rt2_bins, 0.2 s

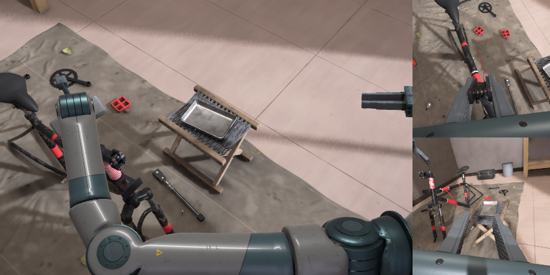R 649 -87 586, 33 91 -26, 85 -41 -33, 45. L 554 806 695, 50 19 -84, 51 -85 11, 28. Camera -166 537 1596, 58 -7 -81, -11 -99 1

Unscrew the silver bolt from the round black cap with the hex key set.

0 128 128 128 128 128 128 166 129 127 129 137 137 170 255
